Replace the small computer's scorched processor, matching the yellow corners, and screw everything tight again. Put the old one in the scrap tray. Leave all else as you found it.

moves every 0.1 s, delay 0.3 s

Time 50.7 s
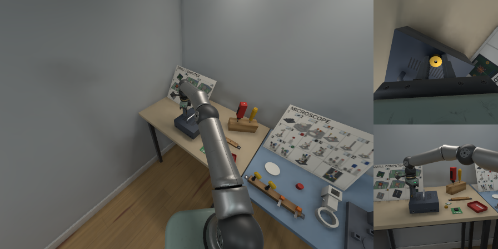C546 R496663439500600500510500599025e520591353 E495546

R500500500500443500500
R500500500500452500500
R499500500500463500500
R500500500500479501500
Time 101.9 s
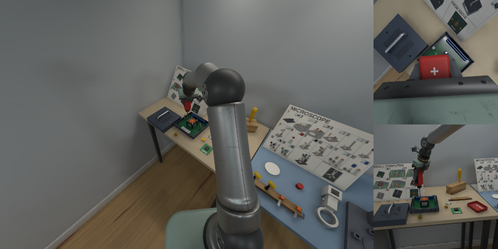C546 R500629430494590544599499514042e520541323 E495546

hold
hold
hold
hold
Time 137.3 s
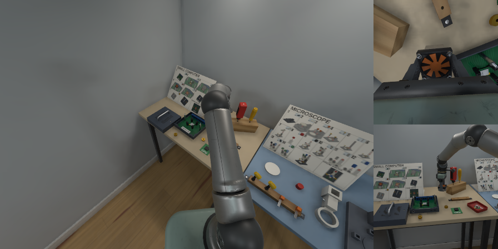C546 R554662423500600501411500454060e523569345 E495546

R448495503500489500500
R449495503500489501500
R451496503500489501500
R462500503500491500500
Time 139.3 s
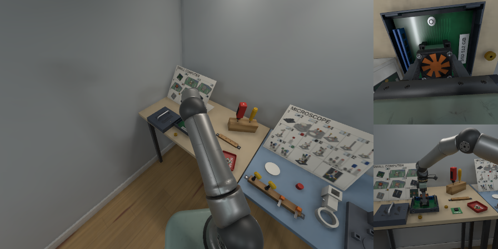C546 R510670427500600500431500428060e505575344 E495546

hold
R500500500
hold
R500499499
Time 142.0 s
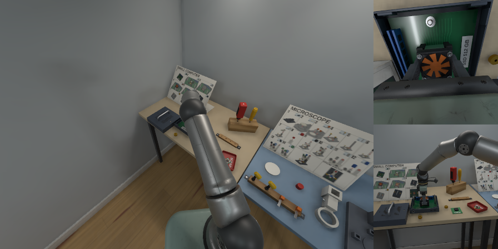C546 R510675427500600500432500427060e505577345 E495546

R500499500
hold
hold
R500501500
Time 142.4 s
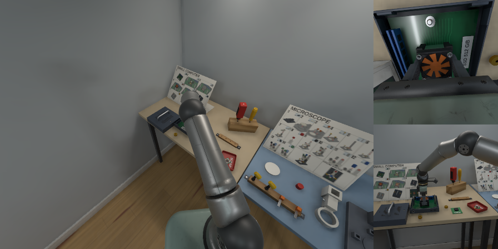C546 R510675427500600501432501427060e504578345 E495546

R500502500
hold
hold
R500501500500501500517
hold
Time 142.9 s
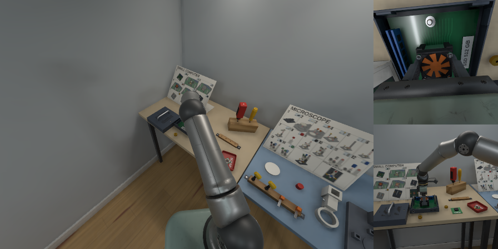C546 R510676427500600501432501427060e504578345 E495546

hold
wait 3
R500489500
R501476500
R503463499
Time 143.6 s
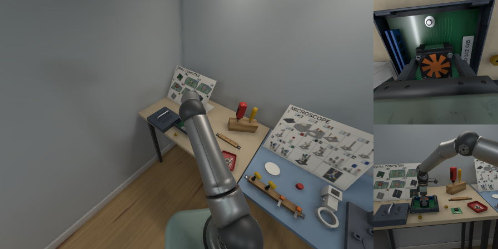C546 R510676427500600501431501427077e504578345 E495546

R506458499499499500490
R513460497499494499500
R522467496498488498500
R532474494497475496500
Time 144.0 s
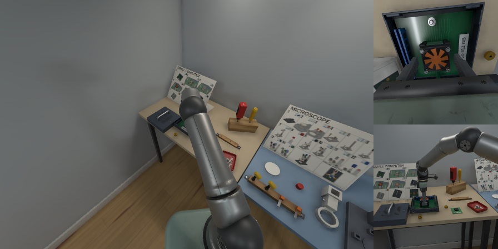C546 R510666427500600501431501427077e505573343 E495546

R540479493497464493500
R546480492497461492500
R548481493498462492500
R550481493499462492500
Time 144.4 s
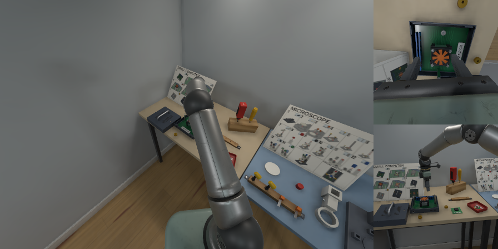C546 R520651425504600498448501414067e510565340 E495546

R549481493500463493500
R548480494502463493500
R548481495503463493500
R547481494503463493500
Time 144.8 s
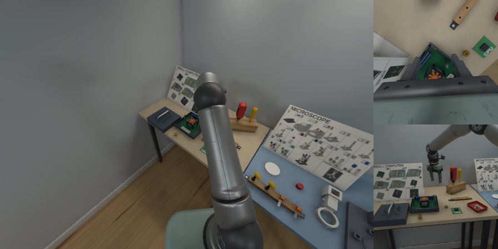C546 R541642421516599502505501400067e517556336 E495546

R547481495504463493500
R547480495506463494500
R545480495506463496500
R542481495506465497500
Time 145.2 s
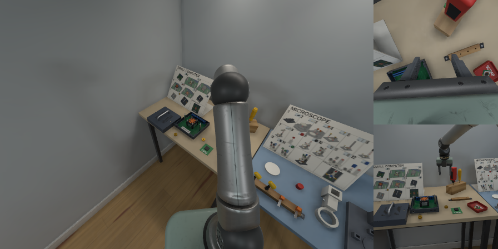C546 R562634419521596516558501419067e528545327 E495546

R538484496506468497500
R527487496505476498500
R517492498503485499500
R508496499501493500500
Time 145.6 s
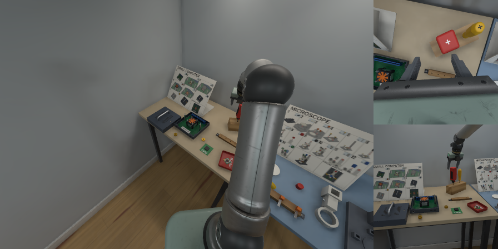C546 R582625416514593535593501462067e545537317 E495546

hold
hold
R499501500500500500500
R500501500
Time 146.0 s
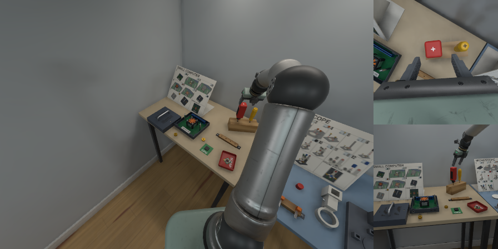C546 R590622415506591542599500486067e555536312 E495546

hold
R500501501
R500509503501499500500
R500519505502499499500
R501528510502499499500
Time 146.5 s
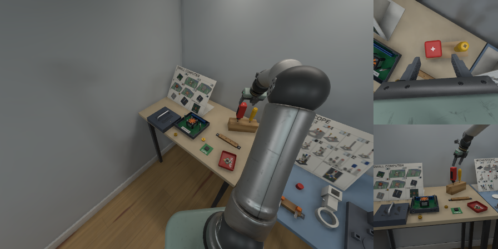C546 R590622415505591542599500487067e555536312 E495546

R501532514
R502532515
R502528514
R501521511
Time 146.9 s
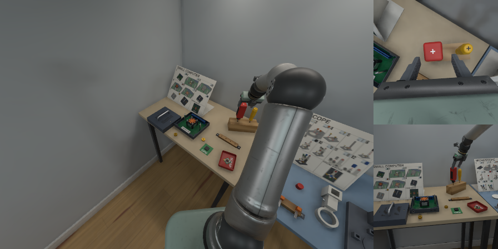C546 R590629418505590544599500489067e557539316 E495546

R500514507
R500506503
hold
R500500500
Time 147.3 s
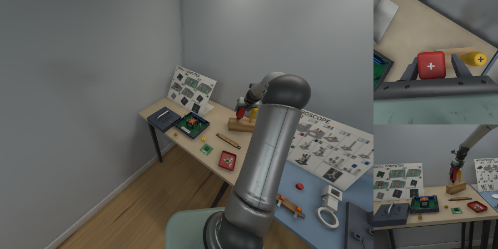C546 R591641424505590544599500489067e560546323 E495546

hold
R500500500500500500460
R500500500500500500460
R500500500500500500460
R500500500500500500490
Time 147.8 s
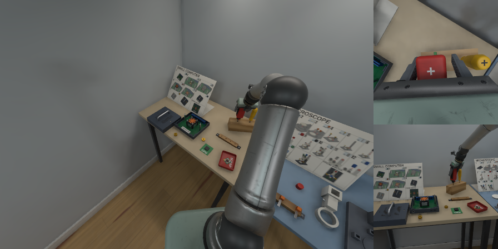C546 R591643424505590544599500489067e560547324 E495546

R500500500500500500490
R500500500500500500490
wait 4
R500488500
R500474500
R500459500
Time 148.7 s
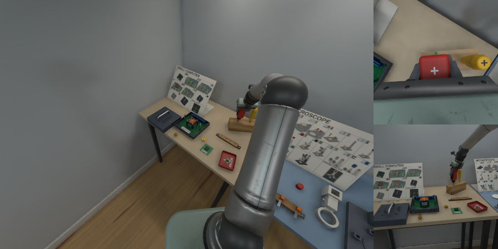C546 R591643424505590544599500489042e560547324 E495546

R499453499
R497460498
R493473497
R485488493500503500500
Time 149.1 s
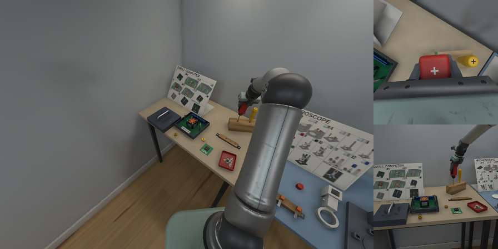C546 R591630424505590544599500489042e559544321 E495546

R475498487500506500500
R463504481500507500500
R456508478500508500500
R453509476500508501500
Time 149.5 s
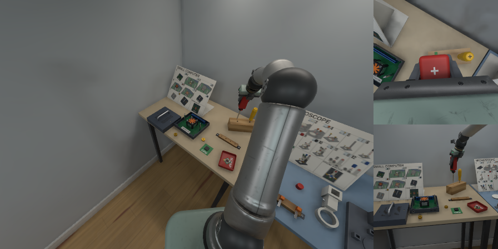C546 R586621422507590544599500486042e554539316 E495546

R452510476499508501500
R453510476499508500500
R452510476499508500500
R452509476500508500500
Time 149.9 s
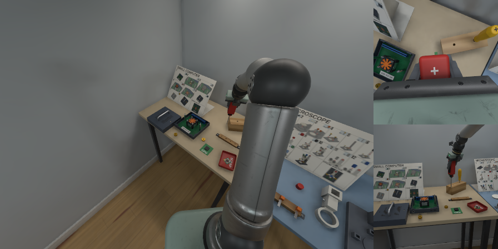C546 R567625412511589543597501474042e542532310 E495546

R452509476500509500500
R452510476499509500500
R452510476499508500500
R452509476500508500500
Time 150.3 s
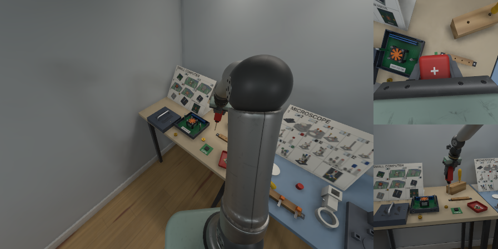C546 R545629402517589541592500462042e528528303 E495546

R452509475500509500500
R452510476499509500500e470503488
R452510476500508501500e470504489
R452510476500508501500e472504489
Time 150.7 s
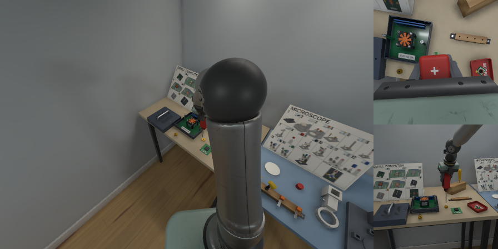C546 R524634392522590539587500450042e516527297 E495546

R454511476500509500500e474507491
R459516479499508500500e474510495
R466522483499507500500
R477532488
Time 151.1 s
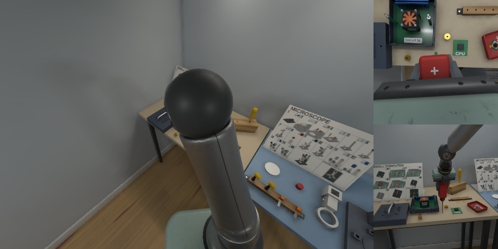C546 R503639381526590535580501439042e503529292 E495546

R486541493
R494546497
R499547499
R501538500
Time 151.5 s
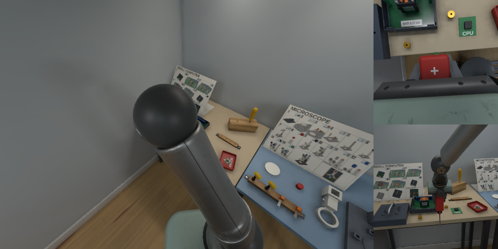C546 R490651374529590532574500433042e490534292 E495546

R501526500
R503515502
R505508506
R507503508
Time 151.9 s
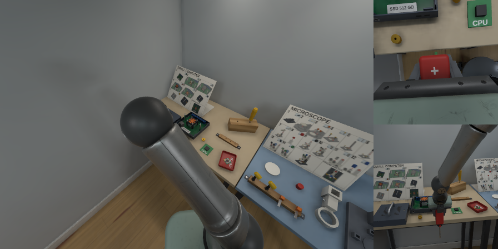C546 R489668374529590532574500433042e479545299 E495546

R507500508
hold
R502499502
R500499500501500500500
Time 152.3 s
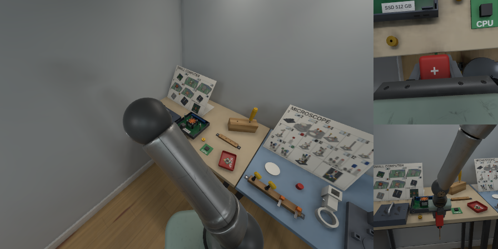C546 R491673376529590532575500433042e478548303 E495546

hold
hold
R495496494
R490492489
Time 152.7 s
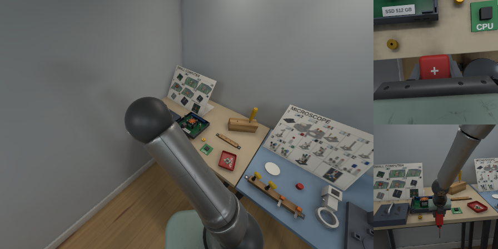C546 R492673378529590533574500433042e479548304 E495546

R491484490
R496476496
R500464500
R501454503
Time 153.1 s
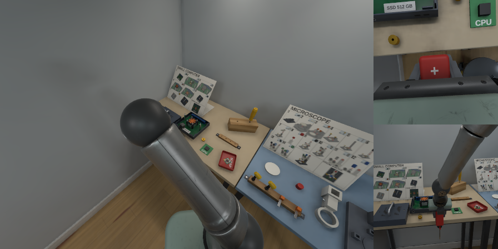C546 R490672375529590533574501433042e478547301 E495546

R504451511500497500500
R508455520500492500500
R513462531500486500500
R515468539500480500500
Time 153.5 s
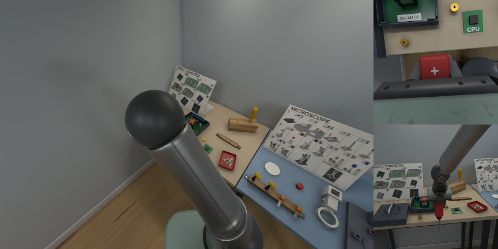C546 R489654375528590533575501434042e485538295 E495546

R516470543500478500500
R516471543501479500500
R516471543501480500500
R517472543501480500500
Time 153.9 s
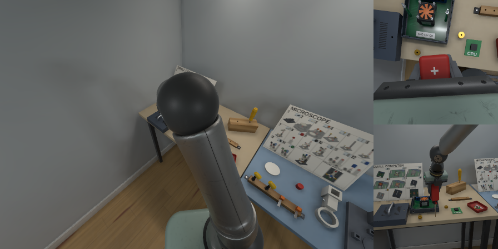C546 R494640387522590538587500450042e499532296 E495546

R517472543501479500500
R516473541500479500500
R514478536500479500500
R511485530501480500500
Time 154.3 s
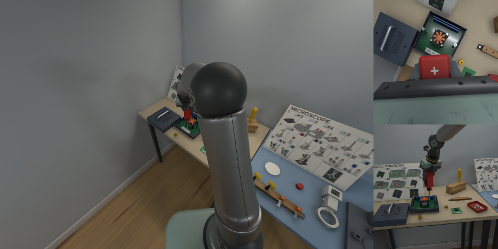C546 R503626409507590543599500483042e512531303 E495546

R508497522501488500500
R506509515
R503515508500499500500
R501515503
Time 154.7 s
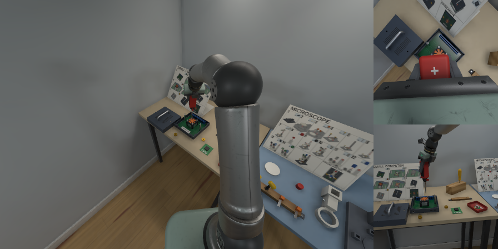C546 R509618424494590544599500512042e523534313 E495546

R501509500
hold
hold
hold
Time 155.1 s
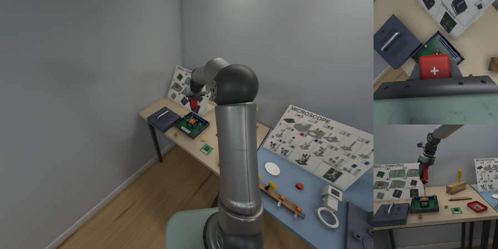C546 R510624427493590543599500514042e525537318 E495546

hold
R509500503
R518500506
R520501507
R515502506
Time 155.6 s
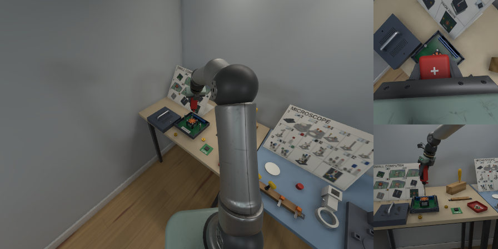C546 R510624427493590543599500514042e525538318 E495546

R508508503
R504513501
R501514500
R500513500
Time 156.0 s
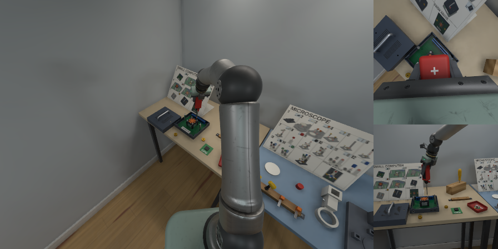C546 R518626430493590543599500514042e529539321 E495546

R500514500
hold
hold
hold
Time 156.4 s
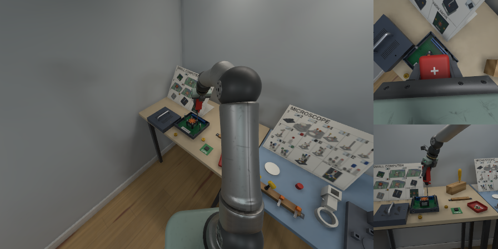C546 R518628430493590544599501514042e529540323 E495546

hold
hold
hold
hold
